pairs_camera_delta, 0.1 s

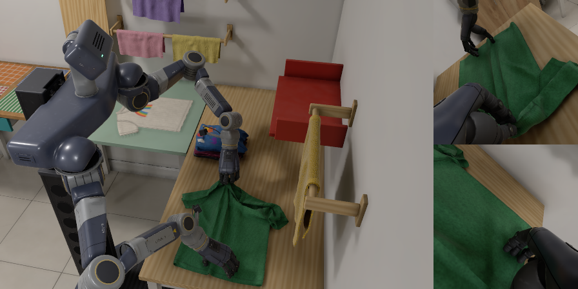R 9 400 1337, 1 77 64, 99 10 -13, 73, tips 16 2 124, 21 90 125, 4 92 125, -12 84 122, -28 87 109. L 31 137 1560, 2 70 71, 8 -71 70, 0, tips 18 -42 125, 23 -54 127, 8 -50 127, -13 -47 122, -27 -49 109. Base. Camera 1982, 0 -77 -64

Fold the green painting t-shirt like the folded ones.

R: position x=-1 y=+3 z=+2 rotation rx=+0.1 ry=-0.3 rz=+0.5 grip=-2 thumb thumb_x=-1 thumb_y=+0 thumb_z=+0 index index_x=+0 index_y=-1 index_z=+0 middle middle_x=+0 middle_y=-1 middle_z=+0 ring ring_x=+0 ring_y=+0 ring_z=+0 little little_x=+0 little_y=+0 little_z=+0 | L: position x=+3 y=-8 z=+17 rotation rx=-7.8 ry=-0.4 rz=+0.4 thumb thumb_x=+2 thumb_y=-36 thumb_z=-19 index index_x=-4 index_y=+22 index_z=-10 middle middle_x=-3 middle_y=+13 middle_z=-7 ring ring_x=+0 ring_y=-1 ring_z=+0 little little_x=+0 little_y=-1 little_z=+0
